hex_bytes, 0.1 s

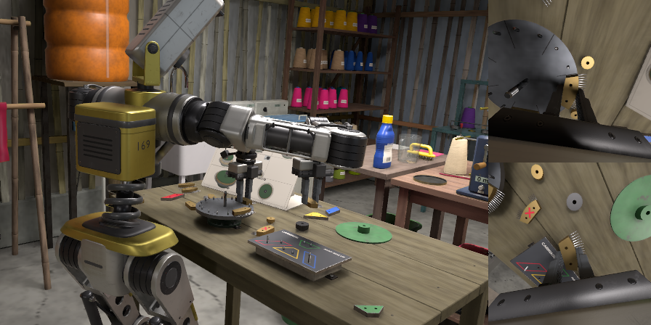R 213 402 1316, 0 100 0, 93 0 37, 25. L 25 465 1502, 0 100 0, 74 0 68, 25. Base. Camera 534, 1 22 97, 100 -6 0

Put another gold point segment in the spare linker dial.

800800800800800800FF58008008068008008009E8800800800
